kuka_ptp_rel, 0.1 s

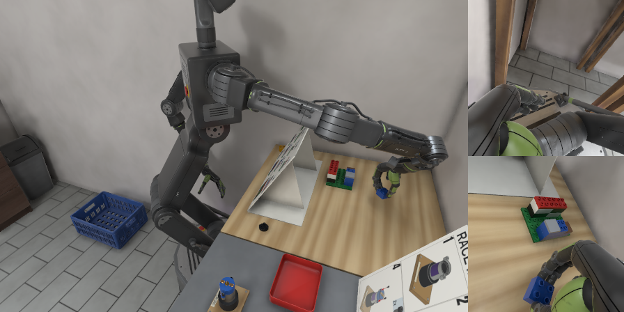R joints 78 52 -103 45 133 -77 -108, 499 -428 858, 0 -8 -100, -1 100 -8, 26, tips 15 26 124, 23 66 125, 7 67 125, -10 40 59, -21 39 54. L joints -37 25 -28 68 130 -33 -81, -9 111 557, -35 -70 -63, -94 27 21, 96, tips 15 12 123, 21 -106 124, 4 -106 125, -12 -107 122, -28 -104 102. Torso joints 451. Base. Camera -156 -1000 1464, 21 83 -53, 96 -27 -4

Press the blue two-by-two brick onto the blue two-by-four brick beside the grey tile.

R: PTP_REL {A1 0.67, A2 -1.30, A3 0.45, A4 2.39, A5 -1.74, A6 -1.36, A7 -1.26}
R: GRIP(10.8)
